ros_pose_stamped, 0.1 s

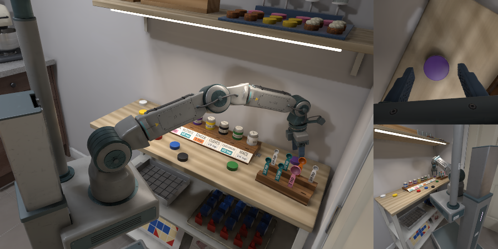R 799 -189 893, 21 -15 -97, -56 -83 1, 66. Base. Camera -134 -684 1544, 50 71 -50, 84 -55 6
pose: {position: {x: 0.7992, y: -0.1887, z: 0.8930}, orientation: {x: 0.949, y: -0.288, z: 0.123, w: 0.042}}
gripper: {position: 0.0657}
base: {forward: 0.0000, left: 0.0000, turn_left: 0.000}

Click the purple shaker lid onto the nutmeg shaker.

pose: {position: {x: 0.7989, y: -0.1883, z: 0.8933}, orientation: {x: 0.949, y: -0.287, z: 0.124, w: 0.043}}
base: {forward: 0.0001, left: 0.0000, turn_left: 0.000}
